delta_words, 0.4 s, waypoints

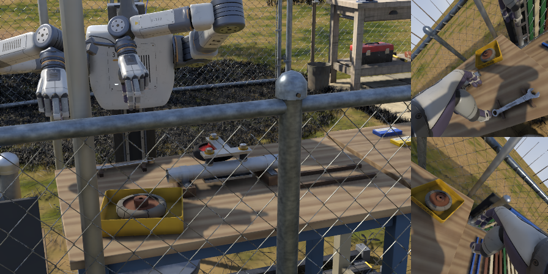R -373 428 1438, 0 100 0, 17 0 -99, 45, tips 15 17 124, 24 76 126, 6 77 125, -10 40 66, -21 39 59. L -232 439 1672, 0 100 0, -37 0 93, 70, tips 15 -4 125, 24 -89 126, 6 -89 126, -10 -41 66, -22 -39 60. Base. Camera 651, -1 31 95, 100 2 0

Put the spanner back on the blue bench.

done
